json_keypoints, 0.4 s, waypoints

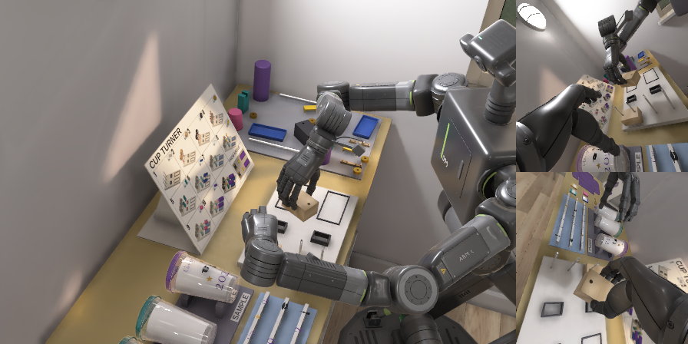R 452 -18 973, 0 -1 -100, 78 63 -1, 46, tips 15 17 124, 21 78 125, 4 78 125, -13 78 121, -28 74 109. L 570 180 1024, -3 -45 -89, 11 89 -45, 96, tips 15 12 123, 21 -106 124, 4 -106 125, -13 -107 122, -28 -104 102. Base. Camera 740 1152 2029, -11 -77 -63, -99 10 6
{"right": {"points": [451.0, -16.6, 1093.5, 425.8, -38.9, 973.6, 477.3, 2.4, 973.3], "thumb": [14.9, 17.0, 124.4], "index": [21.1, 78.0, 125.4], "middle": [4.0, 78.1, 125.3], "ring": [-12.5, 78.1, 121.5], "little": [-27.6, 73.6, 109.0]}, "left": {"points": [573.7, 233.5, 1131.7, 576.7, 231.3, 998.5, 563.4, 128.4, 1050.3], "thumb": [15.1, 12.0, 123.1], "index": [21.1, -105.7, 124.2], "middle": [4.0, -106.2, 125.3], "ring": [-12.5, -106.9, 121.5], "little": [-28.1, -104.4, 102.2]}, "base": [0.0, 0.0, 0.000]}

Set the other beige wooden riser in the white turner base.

{"right": {"points": [433.2, 87.4, 1101.5, 422.3, 63.4, 981.6, 445.9, 109.6, 981.4], "thumb": [16.0, 50.5, 114.4], "index": [20.7, 59.2, 121.4], "middle": [4.6, 67.2, 123.3], "ring": [-11.8, 72.8, 120.9], "little": [-27.5, 73.4, 109.0]}, "left": {"points": [573.7, 234.2, 1131.4, 576.7, 232.1, 998.2, 563.4, 129.1, 1050.0]}, "base": [0.0, -0.1, 0.000]}
